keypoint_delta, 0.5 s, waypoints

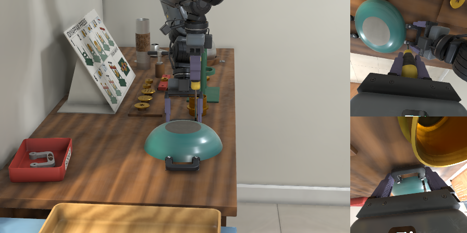R 22 621 1650, -1 87 -49, 100 0 -3, 85. L 56 471 1624, -1 100 -1, 8 1 100, 30. Base. Camera 643, 0 35 94, 100 1 0

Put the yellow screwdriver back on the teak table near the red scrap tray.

R500500500491500501509500500 L483452467492497485504500546 B500500500
